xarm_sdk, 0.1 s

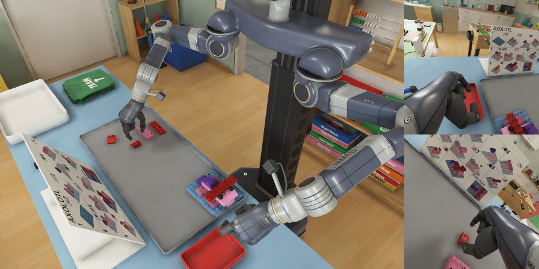R 493 -256 860, -1 0 -100, 99 12 -1, 26, tips 15 18 124, 15 75 125, 6 43 75, -10 40 66, -21 40 59. L 513 303 950, -4 -68 -73, -99 -5 10, 15, tips 17 -26 107, 17 -67 108, 6 -44 74, -10 -40 66, -22 -39 59. Base. Camera 831 625 1649, -45 -60 -67, -78 63 -4
right.set_servo_cartesian([492.9, -256.1, 860.2, -179.7, -0.3, 97.2])
right.set_gripper_position(230)
right.move_thumb(15.0, 18.2, 124.2)
right.move_index(15.5, 75.1, 125.5)
right.move_middle(6.2, 43.4, 74.7)
right.move_ring(-9.7, 40.1, 65.8)
right.move_little(-21.5, 39.5, 59.1)
left.set_servo_cartesian([512.7, 303.2, 950.0, 172.5, -42.6, -82.2])
left.set_gripper_position(129)
left.move_thumb(17.0, -26.0, 106.8)
left.move_index(17.4, -67.5, 107.9)
left.move_middle(6.5, -43.5, 74.3)
left.move_ring(-9.8, -40.0, 65.9)
left.move_little(-21.5, -39.5, 59.3)
base.move(0.0, 0.0, 0.0)

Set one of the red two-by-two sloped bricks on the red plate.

right.set_servo_cartesian([496.0, -270.9, 849.6, -180.0, 0.1, 94.2])
right.set_gripper_position(228)
right.move_thumb(14.3, 18.4, 124.2)
right.move_index(15.4, 75.1, 125.4)
right.move_middle(6.2, 43.4, 74.8)
right.move_ring(-9.7, 40.2, 65.6)
right.move_little(-21.7, 39.6, 59.2)
left.set_servo_cartesian([512.8, 303.5, 949.9, 172.5, -42.5, -82.2])
left.set_gripper_position(133)
left.move_thumb(17.2, -25.5, 106.8)
left.move_index(17.4, -67.6, 108.0)
left.move_middle(6.5, -43.9, 73.7)
left.move_ring(-9.9, -40.1, 65.4)
left.move_little(-21.3, -39.5, 59.0)
base.move(0.1, -0.1, 0.0)
